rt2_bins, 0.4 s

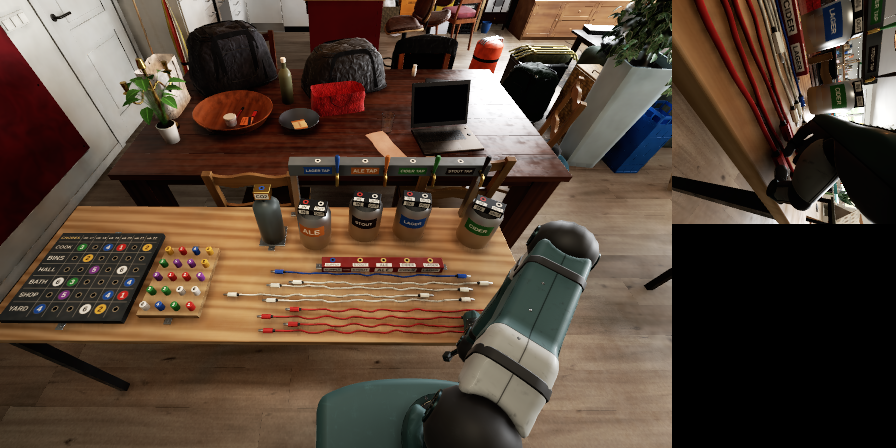R 372 -286 6, -2 -56 -83, 99 -9 4, 7, tips 17 31 105, 18 63 106, 6 43 72. Base. Camera 18 172 949, 65 -1 -76, -1 -100 0

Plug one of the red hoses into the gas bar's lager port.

0 121 129 122 128 128 125 223 128 121 131 127 134 131 128 128 131 128 128 128
